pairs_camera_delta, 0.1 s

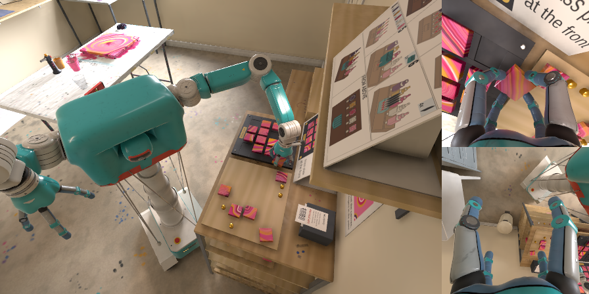R -400 160 558, 5 64 77, 83 -46 33, 126, tips 0 -73 123, 72 0 123, 0 72 123, -72 0 123. L 281 60 1070, 2 60 80, 81 45 -36, 45, tips 0 29 123, 29 0 123, 0 -29 123, -29 0 123. Base. Camera 1781, -4 -64 -76

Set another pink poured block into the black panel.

R: position x=+0 y=+0 z=+0 | L: position x=+23 y=-29 z=+32 rotation rx=+0.4 ry=-7.0 rz=-9.2 grip=-15 thumb thumb_x=+0 thumb_y=-8 thumb_z=-3 index index_x=-12 index_y=+0 index_z=-4 middle middle_x=+0 middle_y=+13 middle_z=-5 ring ring_x=+14 ring_y=+0 ring_z=-5 | base forward=+0 left=+0 turn_left=+0.0
